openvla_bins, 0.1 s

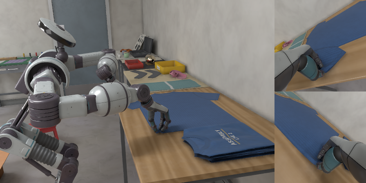R 113 192 1405, 5 96 29, 89 -17 41, 12, tips 22 40 153, 30 72 155, 6 73 155. L -94 71 1853, 5 96 28, -91 16 -38, 10, tips 22 -42 153, 30 -72 155, 6 -73 155. Base. Camera 608, -5 -96 -28

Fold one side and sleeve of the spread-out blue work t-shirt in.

128 128 129 128 128 128 9 128 128 128 128 126 127 128 127 128 129 127 128 128 128 128 2 128 127 128 128 129 128 128 129 128 128 128 128
